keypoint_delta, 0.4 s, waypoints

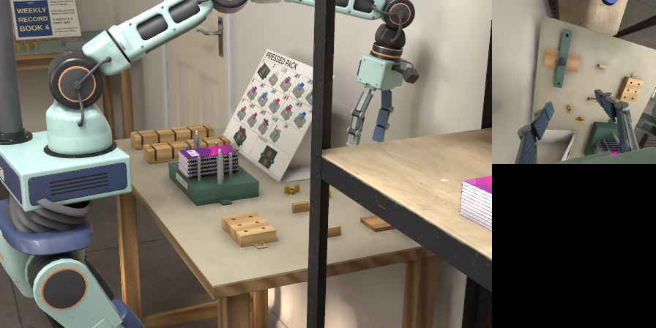R 264 480 1616, -17 98 2, -64 -9 -76, 95. Camera 662, 0 32 95, 100 0 0

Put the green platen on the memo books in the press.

R539523462547499475504509522
